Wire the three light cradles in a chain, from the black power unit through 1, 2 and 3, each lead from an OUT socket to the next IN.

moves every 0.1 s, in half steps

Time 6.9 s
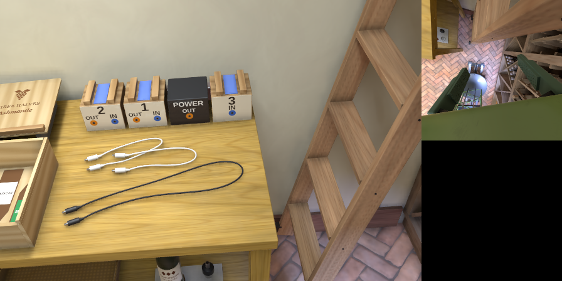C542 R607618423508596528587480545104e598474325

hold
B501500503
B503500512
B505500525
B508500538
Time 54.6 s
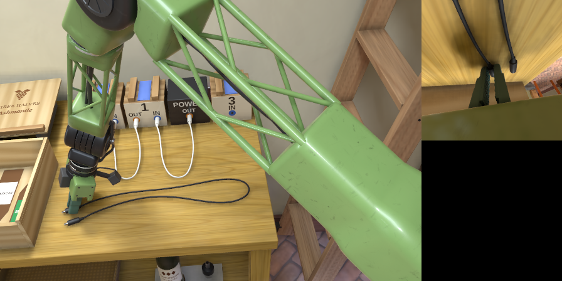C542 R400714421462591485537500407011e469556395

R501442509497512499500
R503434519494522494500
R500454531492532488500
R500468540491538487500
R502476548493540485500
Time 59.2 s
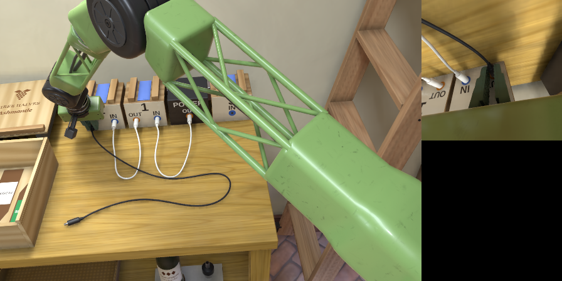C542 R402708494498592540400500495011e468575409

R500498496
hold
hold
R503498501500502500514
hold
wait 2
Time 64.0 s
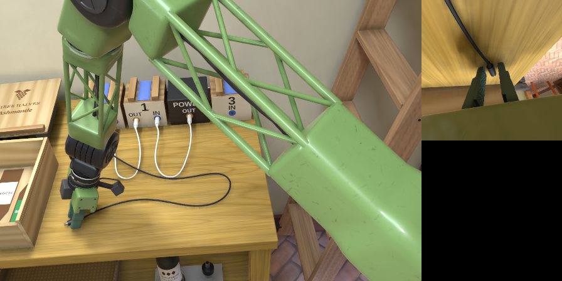C542 R404714412462591484539500408025e468552391

hold
R500502500500500500475
hold
hold
hold
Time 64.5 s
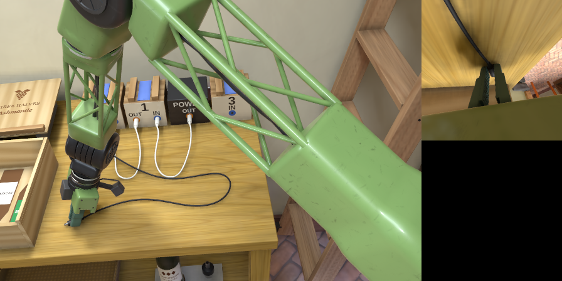C542 R404714411462591484539500408012e468552391

hold
hold
hold
hold
R502468503503502501500
R510438508503506501500
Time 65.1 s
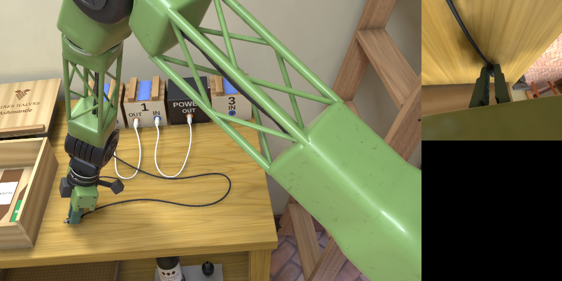C542 R404710412462591485538501408011e469551391

R530426521502518499500
R549440535501528494500
R562462546500534493500
R569480549499536491500
R570498550498536489500
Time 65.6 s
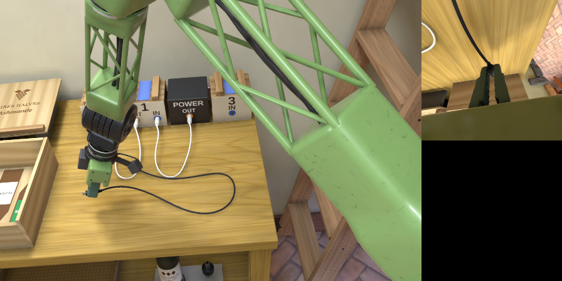C542 R419699422464593496512500401011e480537390

R570502550498536489500
R569502549499538491500
R569502549500538493500
R571504548500538493500
R572504549502538492500
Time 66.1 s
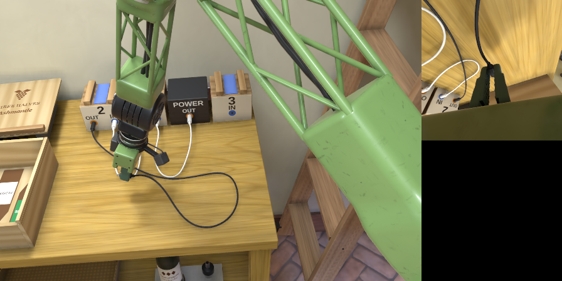C542 R437699436471595506477499403011e489534397

R570504550501536494500
R570504550501536494500
R572504549501538494500
R569504549502538496500
R571504547503538498500
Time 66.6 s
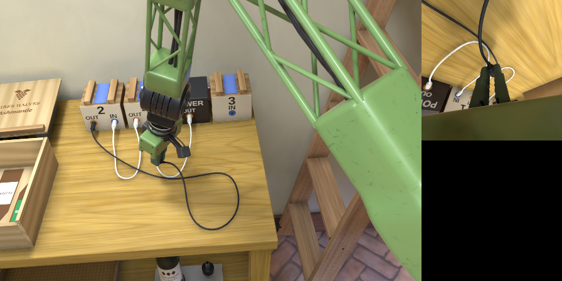C542 R456700449479596516445502416011e498533403

R572504549503538498500
R572502549504538500500
R572502549504538500500
R571502548504538500500
R569504549506536501500
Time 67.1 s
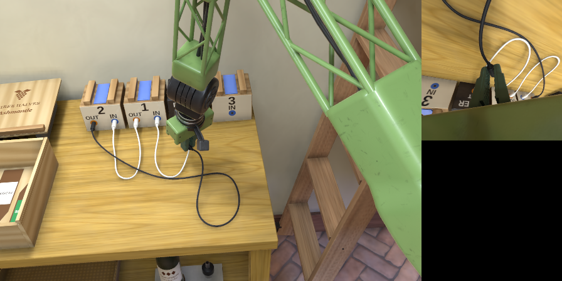C542 R475701462486596526419504441011e507533410

R572504549508536502500
R572504549508538502500
R569502549508538505500
R569504549508536505500
R568506554509536506500
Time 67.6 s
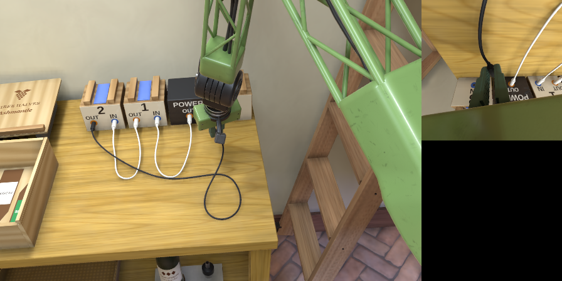C542 R493702476493593536404504472011e517534418

R562510560509536506500
R552516567510532505500
R542522570510526505500
R524524560508516505500
R510520546504508502500
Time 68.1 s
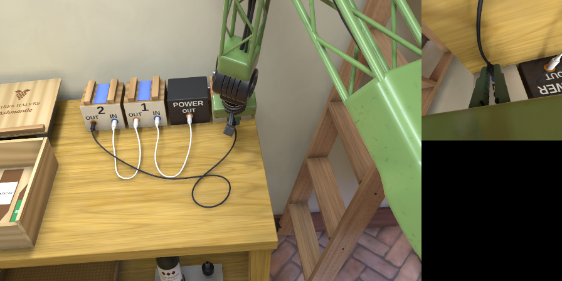C542 R505707492498590543400500495011e524541427

R500512526
R499504513
R500502504
hold
hold
hold
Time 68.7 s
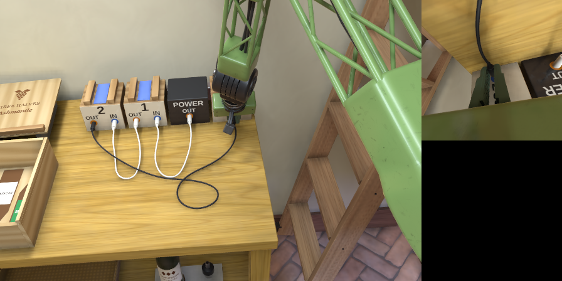C542 R504708495498590544400500495011e524543430

R499500506
R499500510
R499500513
R499498513
R500500512
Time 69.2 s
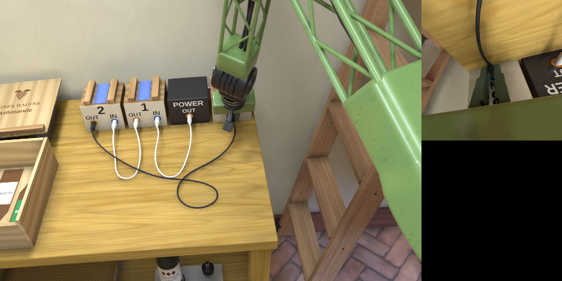C542 R504708498498590544400500495011e524544430

R500500512
R500500514
R499498517
R499498517
R499498517
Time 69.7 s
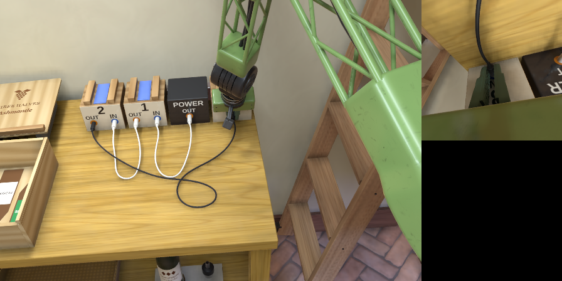C542 R504708500498590543400500495011e525545431

R500498514
hold
hold
R499498506
R499498498
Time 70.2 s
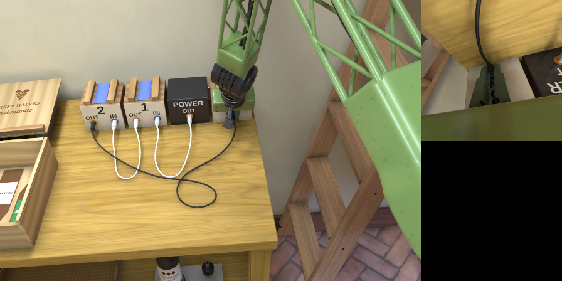C542 R504708500498590543400500495011e525545431

hold
R501498497
hold
hold
R502500499500500500514
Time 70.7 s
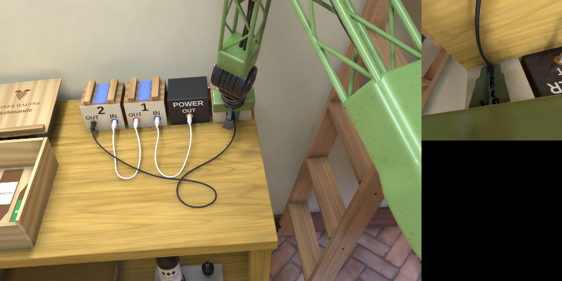C542 R504708500498590544400500495011e525545431

R500500500
hold
hold
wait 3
R501470483
R502442463500500500540
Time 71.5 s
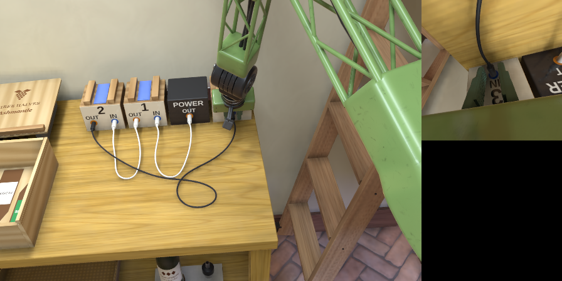C542 R504706499498590544400500495025e525543430

R503424438501500502540
R504430424500500500540
R503438412500500500530
R503450412
R503466427
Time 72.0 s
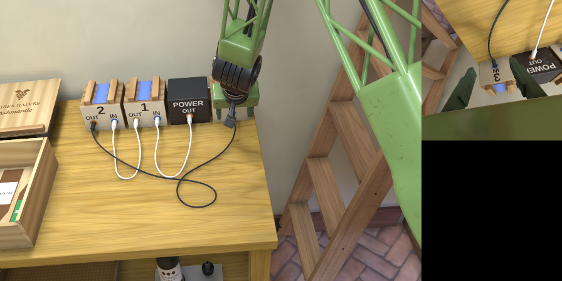C542 R505688479497589545400500495070e526524413

R503478446
R502490470
hold
hold
hold
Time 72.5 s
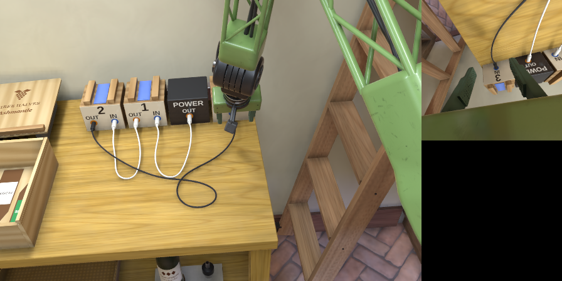C542 R505685471498590544400500495070e526520409

hold
R500500500
hold
hold
hold
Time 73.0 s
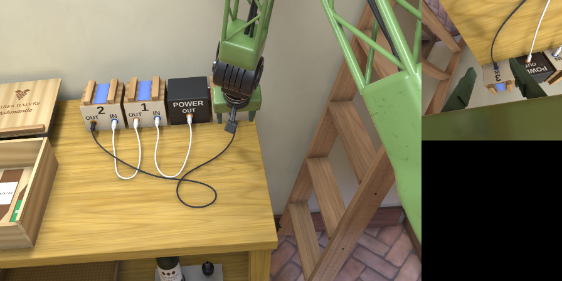C542 R505685471498590544400500495070e526520409

hold
hold
hold
hold
hold
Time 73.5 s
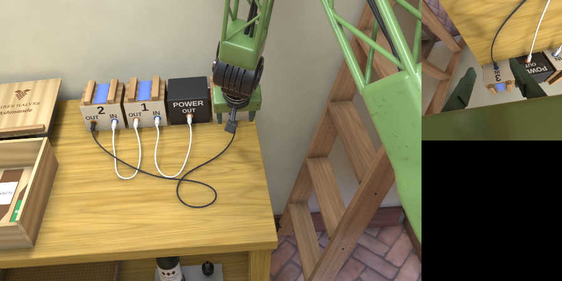C542 R505685471498590544400500495070e526520409

done
